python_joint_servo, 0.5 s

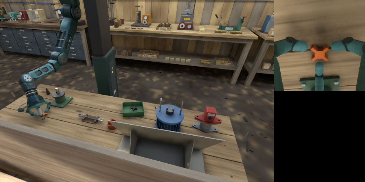R joints -75 32 57 37 -71 112, 152 504 12, 0 0 -100, 72 -69 0, 50, tips 0 -33 138, 29 17 138, -29 17 137. Torso joints 699. Base. Camera -580 1119 692, 14 -81 -56, -99 -17 -1
arm.servo_j([-1.307, 0.559, 0.993, 0.639, -1.246, 1.953])
arm.gripper.move(0.050)
arm.move_thumb(0.000, -0.033, 0.138)
arm.move_index(0.029, 0.017, 0.138)
arm.move_middle(-0.029, 0.017, 0.137)
torso.move(0.699)
base.move(0.000, 0.000, 0.000)

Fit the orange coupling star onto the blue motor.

arm.servo_j([-1.306, 0.571, 0.920, 0.653, -1.198, 1.912])
arm.move_middle(-0.028, 0.016, 0.137)
base.move(0.000, 0.000, 0.001)
